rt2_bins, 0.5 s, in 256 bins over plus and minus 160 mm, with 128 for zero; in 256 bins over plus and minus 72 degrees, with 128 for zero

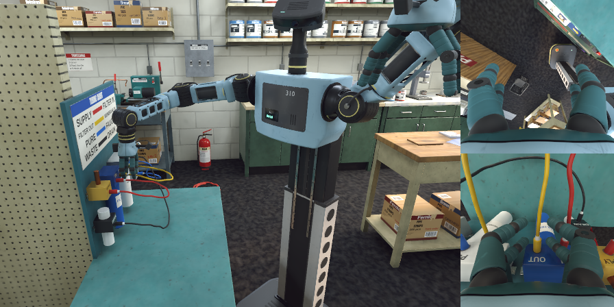R 521 -405 245, 3 -3 -100, 54 84 -1, 29, tips 18 -22 131, 19 23 131, -19 23 131, -19 -23 131. L 349 450 659, 0 0 -100, 0 -100 0, 112, tips 19 66 131, 19 -66 131, -19 -66 131, -19 66 131. Base. Camera 896 636 724, -61 -71 -36, -76 65 0

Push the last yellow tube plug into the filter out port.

0 122 132 141 128 128 128 190 128 128 128 128 128 128 128 128 128 128 128 128 128 128 128 128 128 128 0 128 128 128 128 128 128 128 128 128 128 128 128 128 128 128
